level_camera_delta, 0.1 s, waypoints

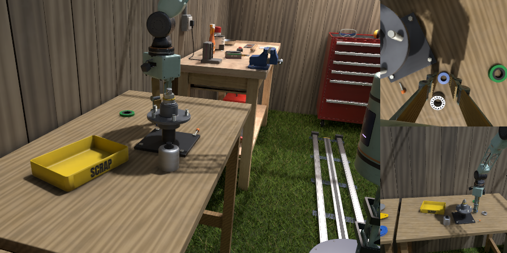R -94 434 1195, 0 100 0, -65 0 76, 38. Base. Camera 460, 1 36 93, 100 -3 0

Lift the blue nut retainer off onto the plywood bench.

R500500500500500500513 B500499500
